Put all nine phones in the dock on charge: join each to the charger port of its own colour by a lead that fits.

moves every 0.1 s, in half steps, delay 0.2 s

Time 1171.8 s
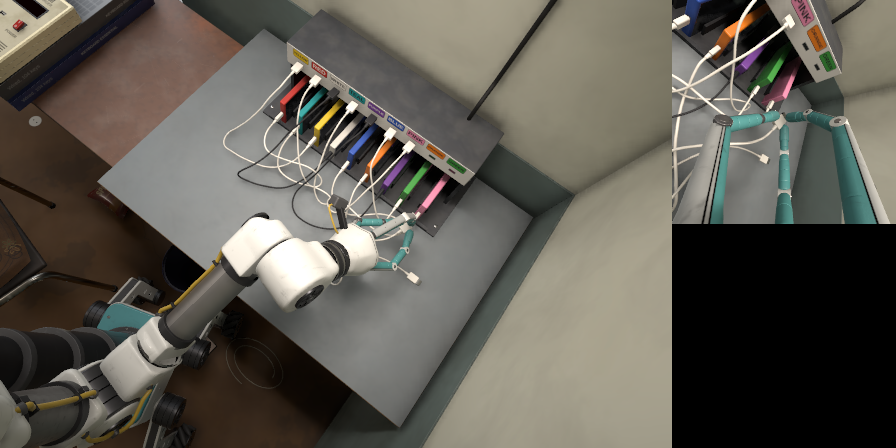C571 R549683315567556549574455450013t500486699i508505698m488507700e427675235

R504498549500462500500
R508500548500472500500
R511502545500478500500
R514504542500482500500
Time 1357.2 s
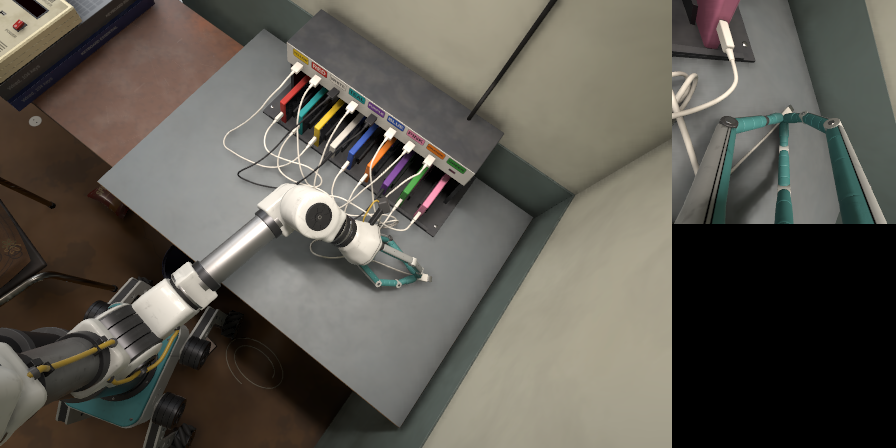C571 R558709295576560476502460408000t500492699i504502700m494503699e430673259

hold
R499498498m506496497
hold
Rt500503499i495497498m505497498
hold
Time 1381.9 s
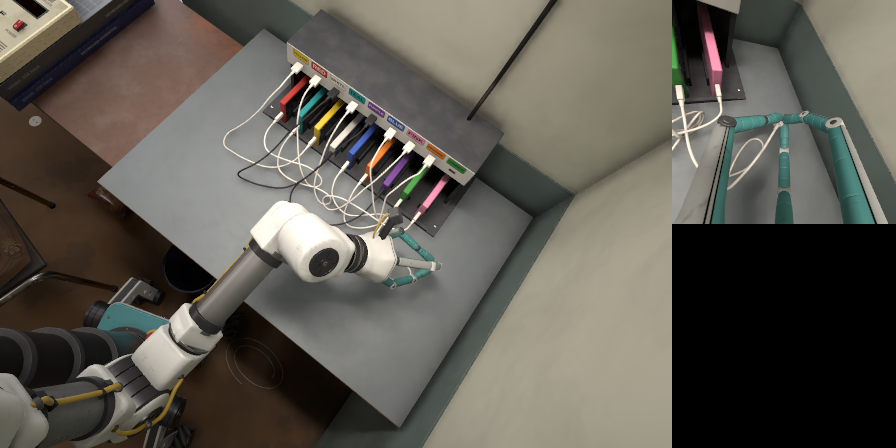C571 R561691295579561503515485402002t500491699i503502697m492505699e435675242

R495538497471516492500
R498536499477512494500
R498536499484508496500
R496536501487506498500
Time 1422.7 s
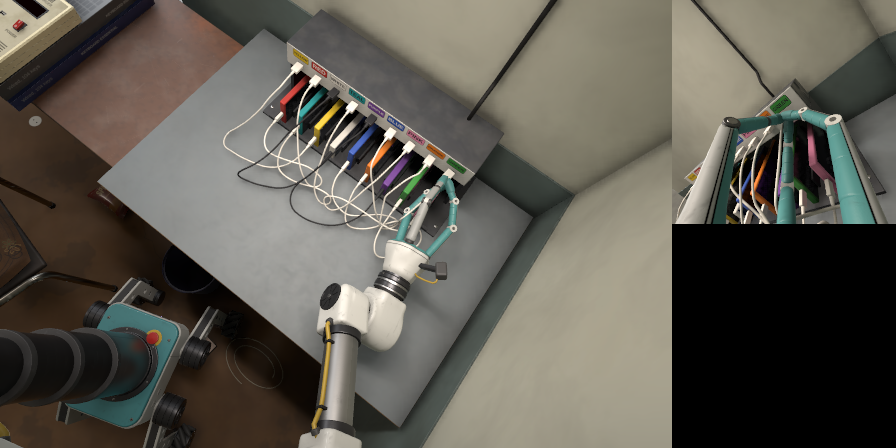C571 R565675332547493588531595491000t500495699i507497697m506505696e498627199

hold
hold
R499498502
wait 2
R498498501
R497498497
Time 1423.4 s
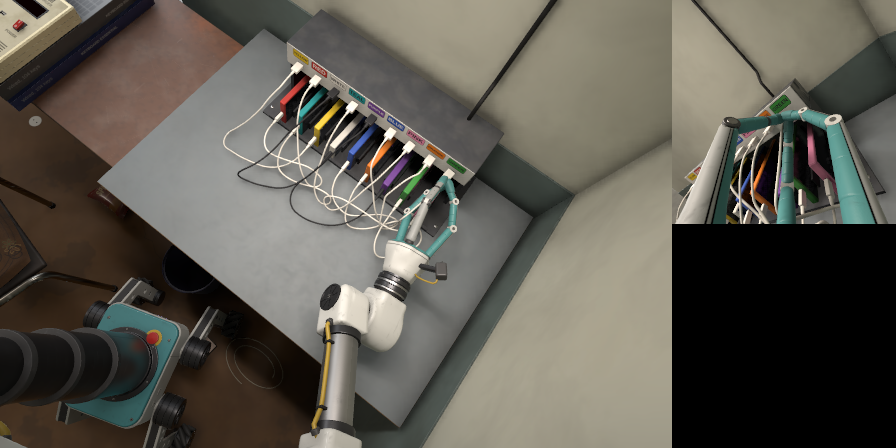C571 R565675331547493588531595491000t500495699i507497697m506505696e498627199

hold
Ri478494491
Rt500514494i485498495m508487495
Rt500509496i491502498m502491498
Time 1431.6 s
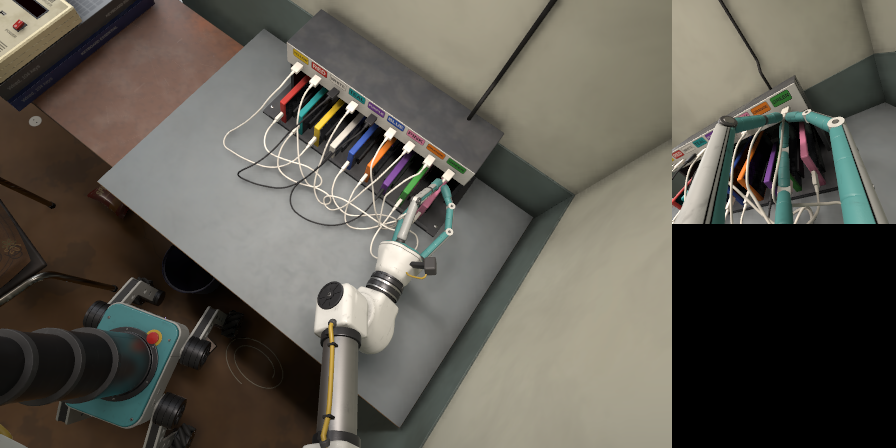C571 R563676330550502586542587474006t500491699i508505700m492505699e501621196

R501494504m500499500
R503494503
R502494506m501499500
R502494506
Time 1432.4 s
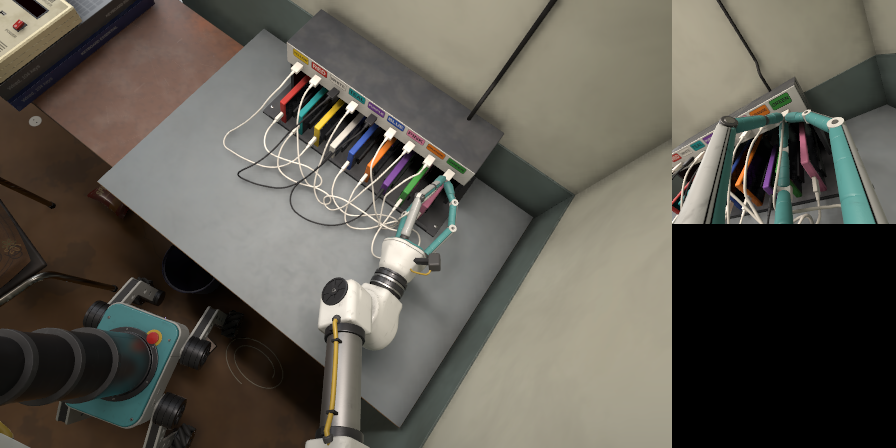C571 R565676331550502586542587474004t500492699i507505699m492504700e501622197

hold
Ri501500500
R498496501
R499496502i501499500
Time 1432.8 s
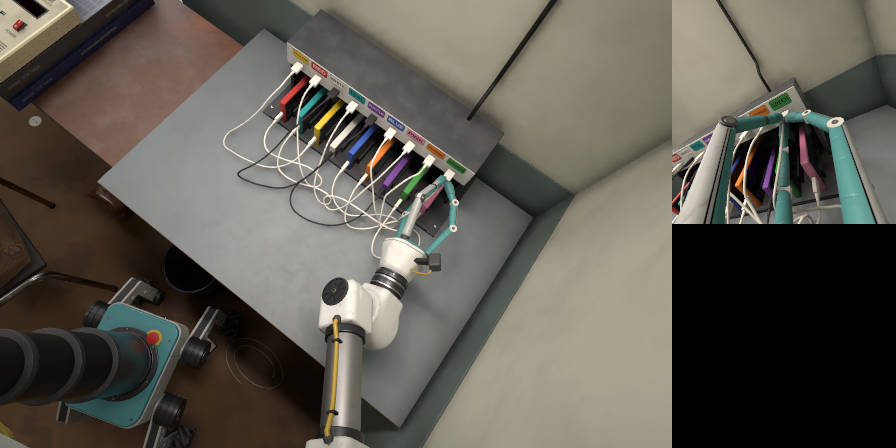C571 R565675331550502586542587474004t500492699i507505699m492504700e501622197

R501496502
hold
Ri501500501
hold
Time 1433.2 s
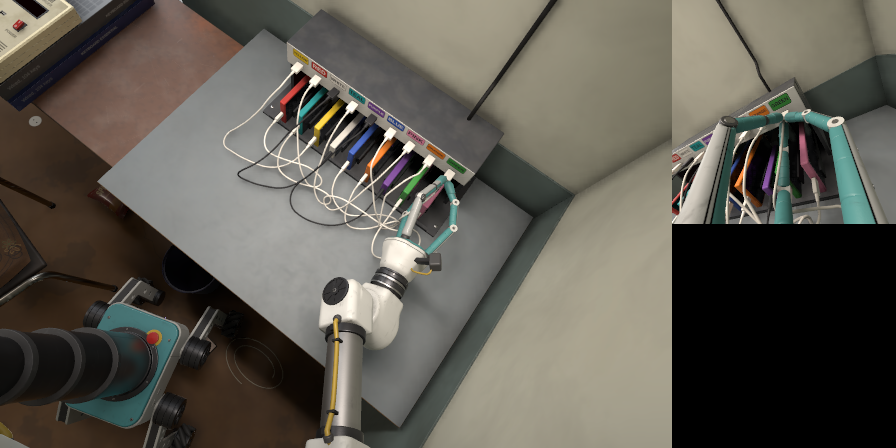C571 R565675331550502586542587474004t500492699i507504699m492504700e501622197

Ri501501501
hold
hold
hold
hold
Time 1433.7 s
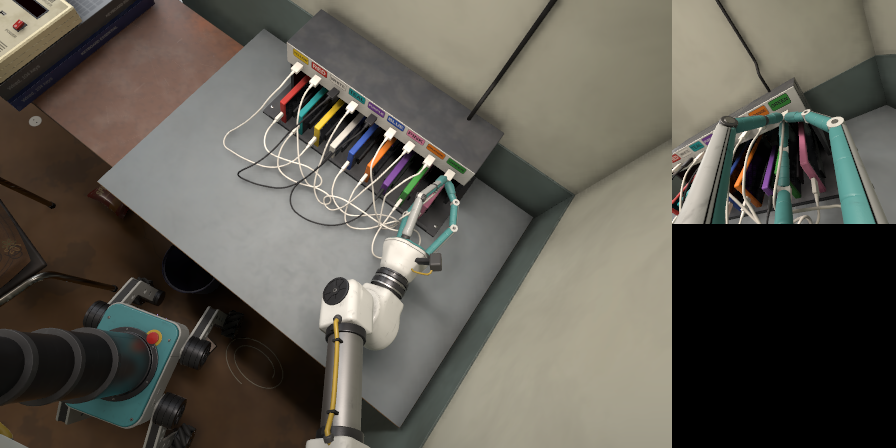C571 R565675331550502586542587474004t500492699i507504699m492504700e501622197

Ri502502502
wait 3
R499496504
R500496506
Ri502502501
hold
hold
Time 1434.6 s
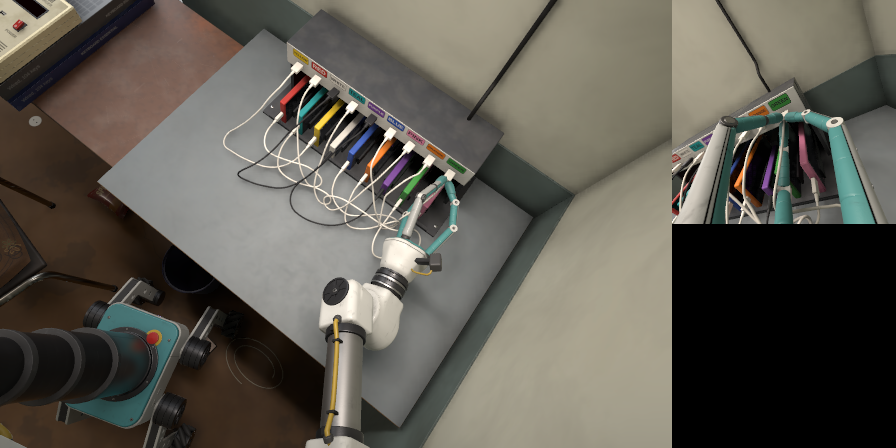C571 R565675331550502586542587474004t500492699i507504700m492504700e501622197

R502496508t500505500i501501501m505498500
hold
Rt500501500i500500501m501499500
R502494508t500509496i488494496m512493495
Rt500517492i478488490m522487489
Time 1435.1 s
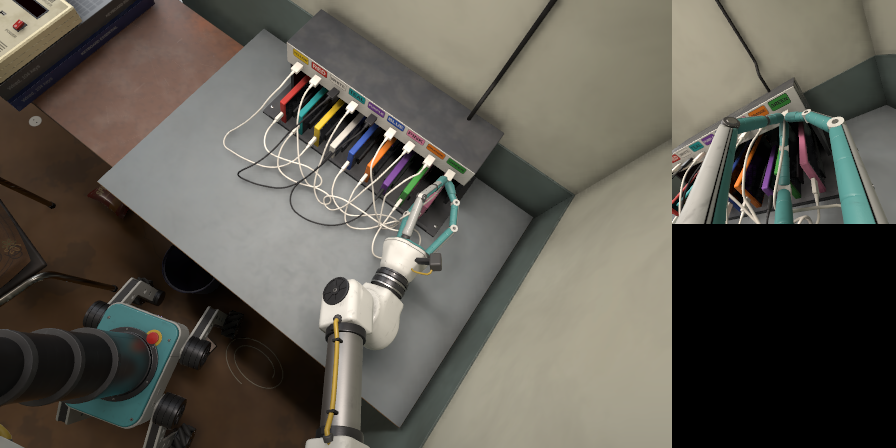C571 R565676331550502586542587473002t500494700i508504699m494504700e501622197

Rt500523490i472484486m529483484
hold
hold
R502494508
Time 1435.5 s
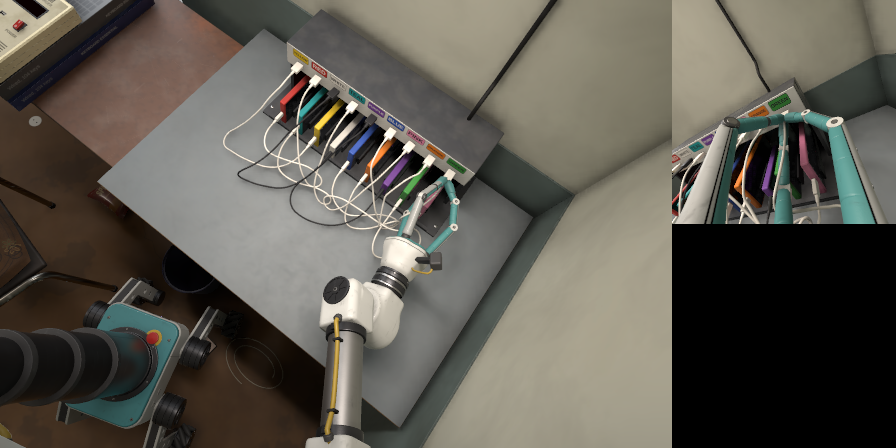C571 R565676331550502586542587473000t500496699i506503698m495502699e501622197

hold
hold
R504494507
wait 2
R505494509
R505494511
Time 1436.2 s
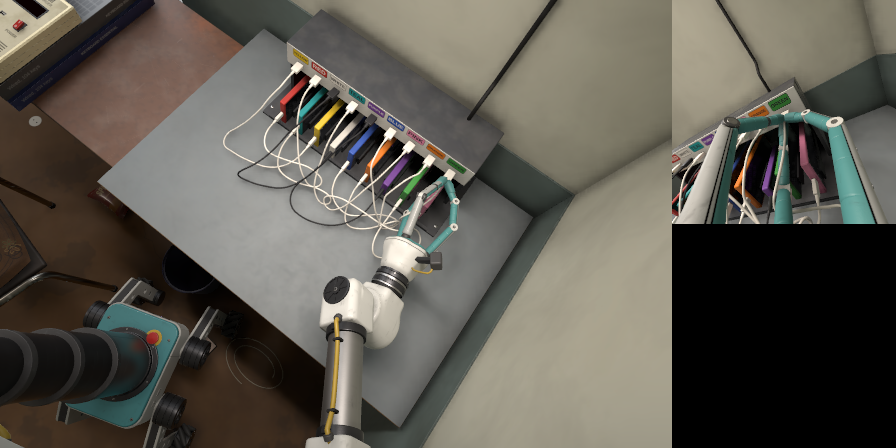C571 R565676331550502586542587473000t500495699i506503698m495502699e501622197

hold
hold
hold
R507494510
R508494512
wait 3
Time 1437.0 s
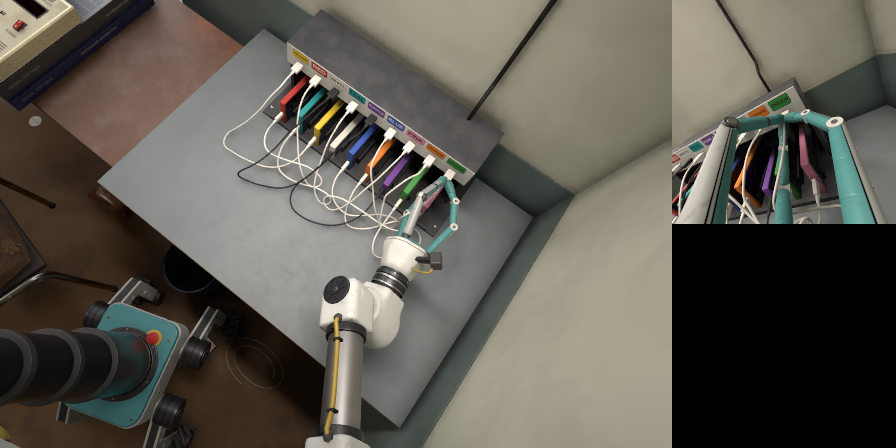C571 R565676331550502586542587473000t500495699i506503698m494502699e501622198

hold
hold
hold
hold
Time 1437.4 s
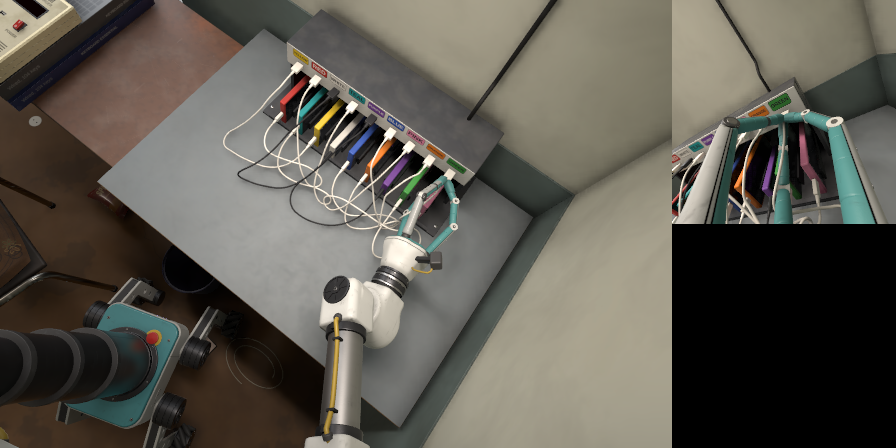C571 R565676332550502586542587473000t500495699i506502698m494502699e501622198

R510492512
R510492514
hold
hold
hold
R511492516
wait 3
R511492517
hold
R512490519
hold
hold
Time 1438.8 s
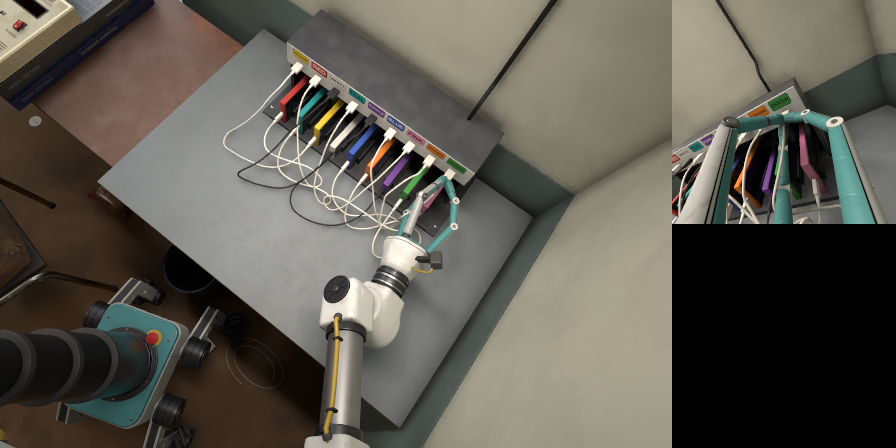C571 R565676332550502586542587473000t500495699i506502698m494502699e501623198

hold
R514490519
R514490521
hold
R514490521501502498500
Re505504515
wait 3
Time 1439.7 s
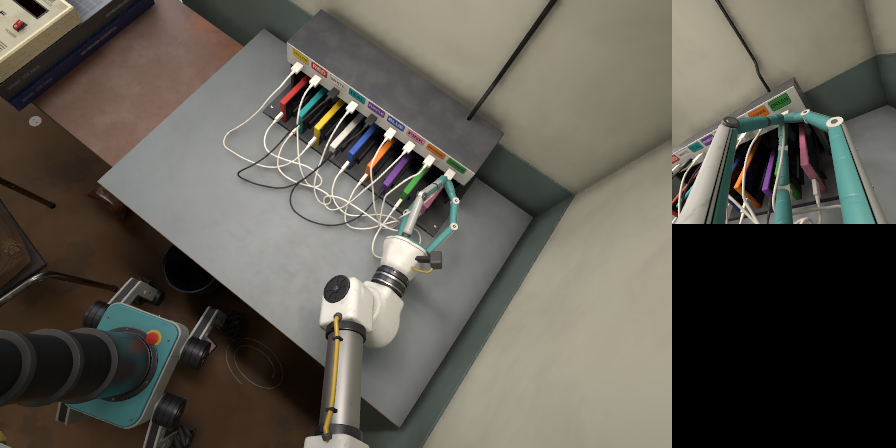C571 R565676332551502586542587473000t500495699i506502698m494502699e501622198

R511490517
R510492514
R507492510
R504492507
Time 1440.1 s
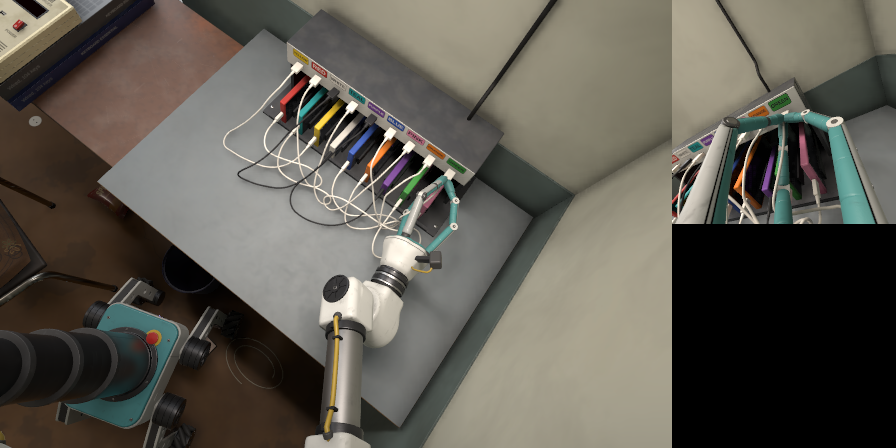C571 R565675332551502586542587473000t500495699i506502698m494502699e501622198

R501492504
R501494502
R500494500
R498494499
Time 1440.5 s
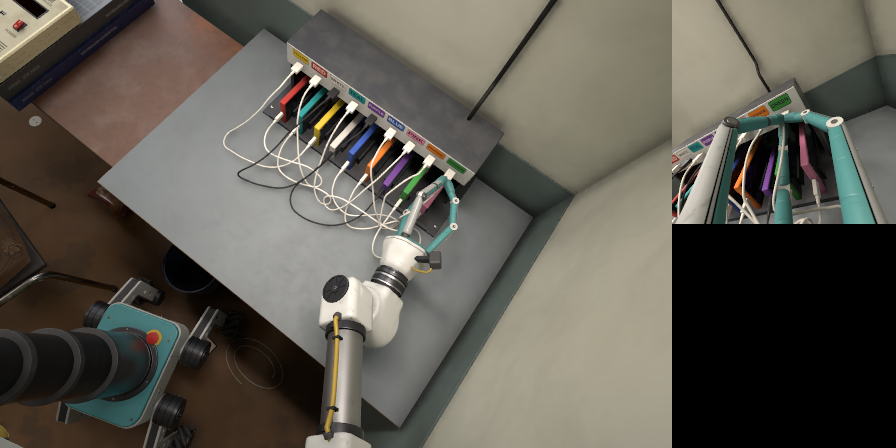C571 R565675332551502586542587473000t500495699i506502698m494502699e501622198

hold
hold
hold
R497496497
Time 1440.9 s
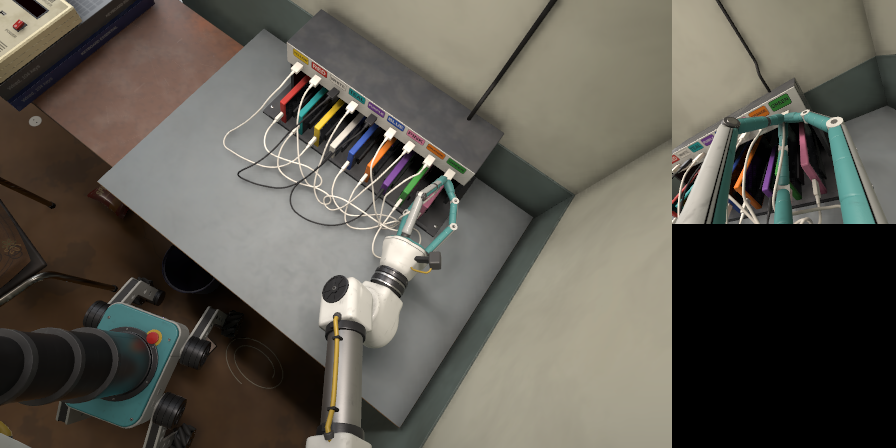C571 R565675332551502586542587473000t500495699i506503698m494502699e501622198

R496496495
hold
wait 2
R494496495
R494496493
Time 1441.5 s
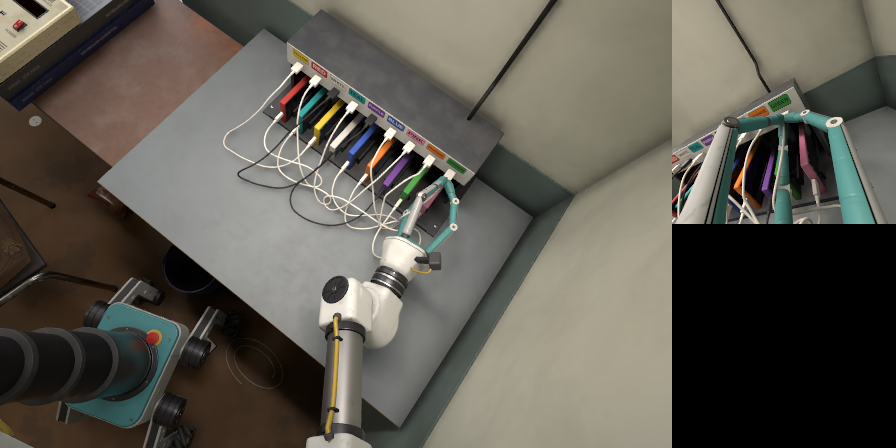C571 R565675331551502586542587473000t500495699i506503698m494502699e501621197

hold
hold
hold
R493496496t500518492i477487489m525487487
Rt500517493i479488490m524488489
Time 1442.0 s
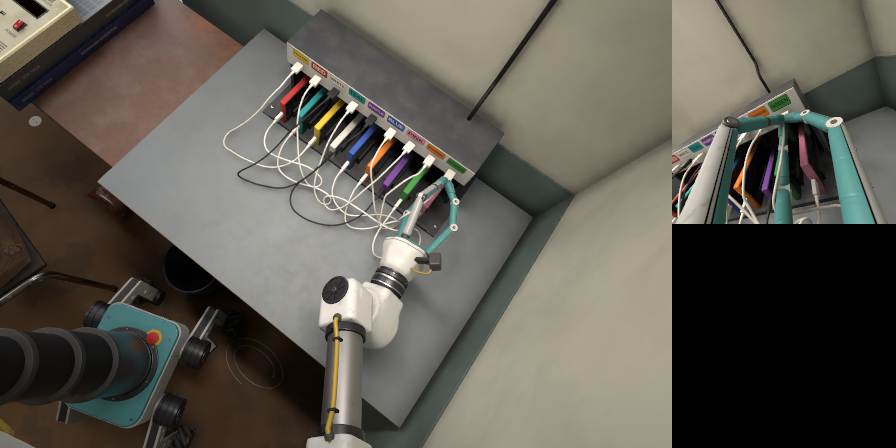C571 R565675331551502586542587473000t500496699i506503698m494502699e501621197

R493498498t500509496i486493494m516492493
Rt500496499i500500499m501501498
Rt500487501i510506501m491506500
Rt500486501i511507501m489508500
Ri510506501m490507501
Rt500497500i504502500m496502500
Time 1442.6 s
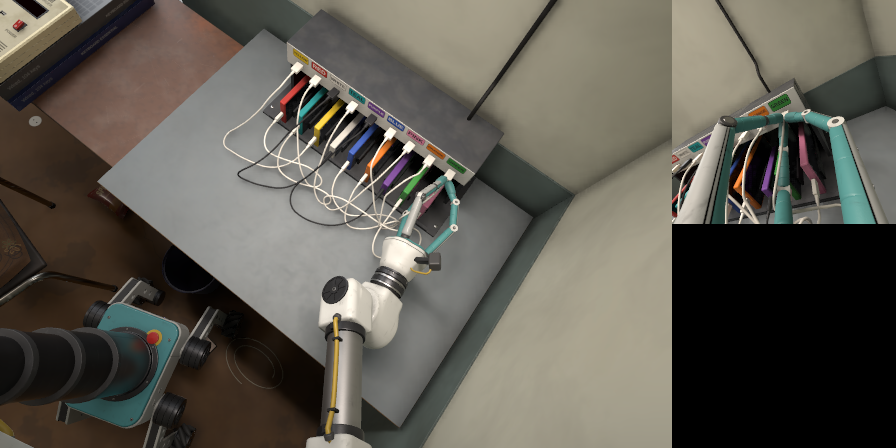C571 R565675331551502586542587473006t500490698i508504698m492504699e501621197

Ri500501500
Ri499500500
hold
hold
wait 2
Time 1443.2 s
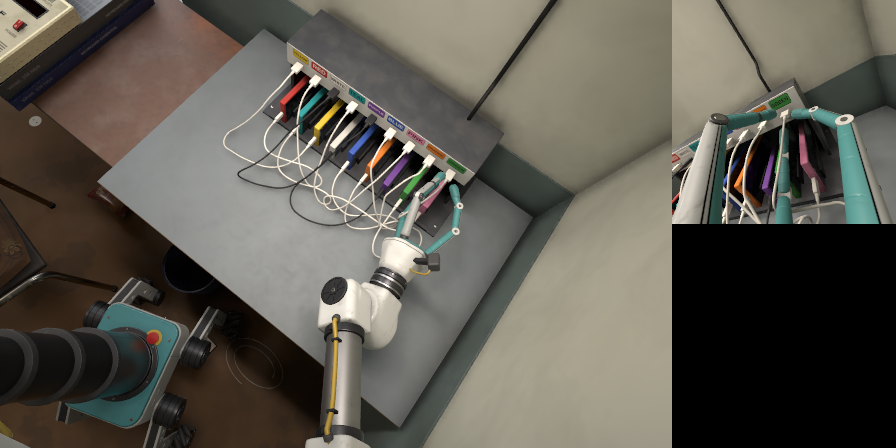C571 R565675331551502586542587473026t500480699i517510699m483510699e501621197

R496496495
R495496491
R495494485
R494494481
R494494473
R494494466
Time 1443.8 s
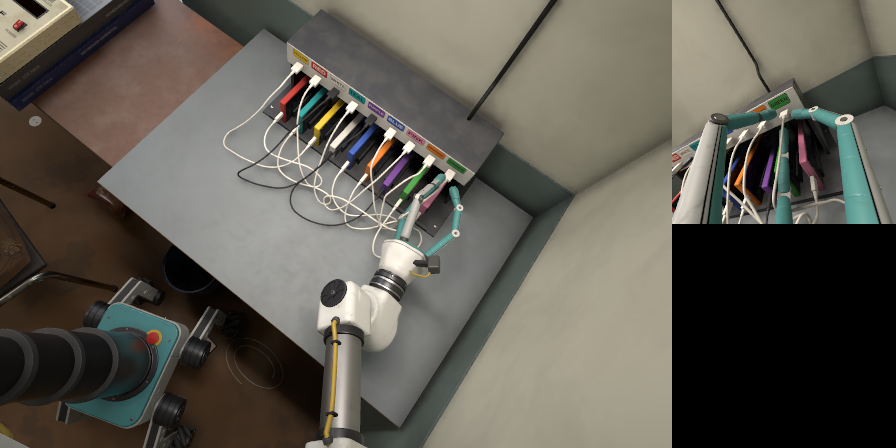C571 R565675329551502586542587473026t500480699i517510699m483510699e501620196

R495494462
R494494460
R493494460
R494494464e499480484
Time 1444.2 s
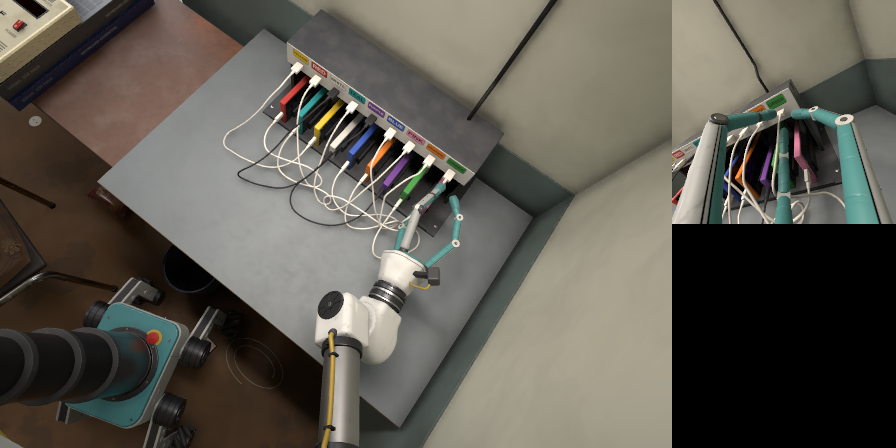C571 R564675324551502586542587473026t500480699i517510699m483510699e501617192

R495494474
R495496485
hold
hold
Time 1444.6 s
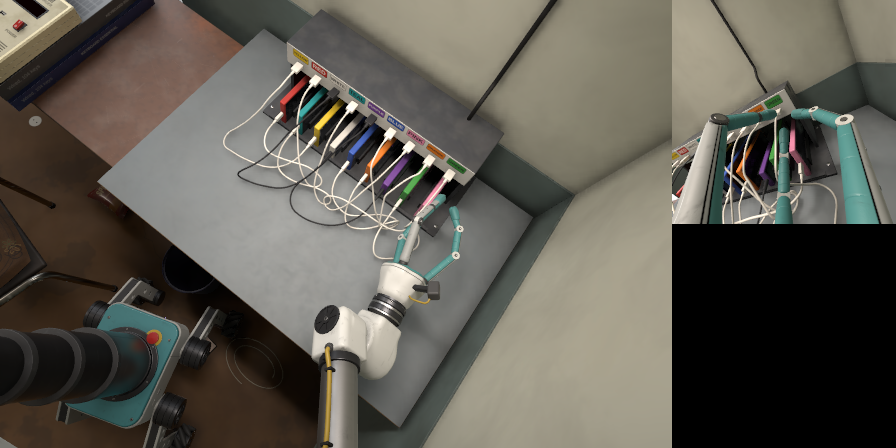C571 R564675319551502586542587473026t500480699i517510699m483510699e501614190

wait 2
R499498498500502500500
R501498496499506498500
R501500489499512498500
R499500482499516498500
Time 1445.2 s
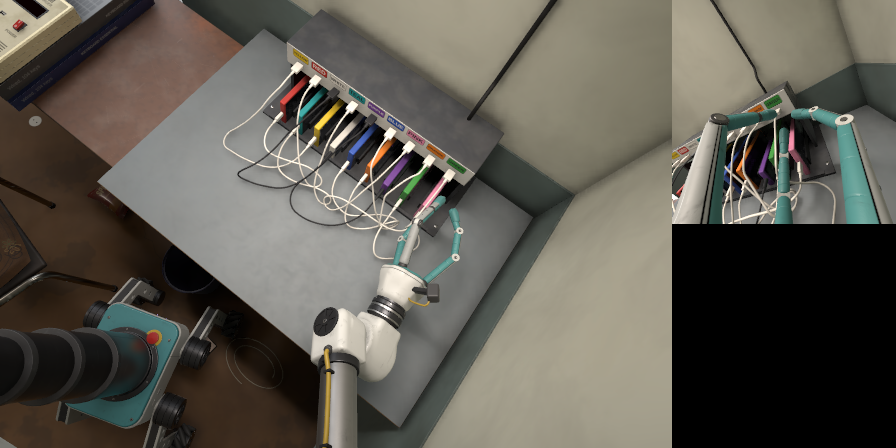C571 R564675319551502586542587473026t500480699i517510699m483510699e500614190

R499500475500520500500
R498500473500520500500
R498502478500518500500
R497502482500514500500
